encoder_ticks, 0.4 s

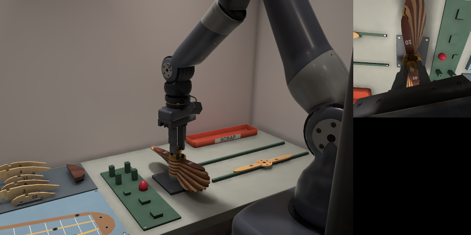R joints -13 38 93 1 48 -8, 484 103 110, 1 1 -100, -36 93 1, 24. Torso joints 519. Base. Camera -277 539 476, 83 -47 -30, -50 -87 0
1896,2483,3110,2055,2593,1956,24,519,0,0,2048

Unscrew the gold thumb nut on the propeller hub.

1896,2483,3108,2053,2599,1375,18,519,0,0,2048
